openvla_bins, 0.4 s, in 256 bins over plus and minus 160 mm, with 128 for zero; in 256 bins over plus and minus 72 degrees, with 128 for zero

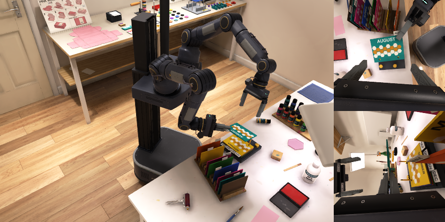R 312 90 1351, 99 16 2, -14 85 51, 3. L 412 -9 1307, -22 89 40, -45 -45 77, 110. Base. Camera 1826, 0 -77 -64

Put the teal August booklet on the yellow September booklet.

132 128 132 130 130 128 0 128 128 128 128 128 128 255 128 128 128
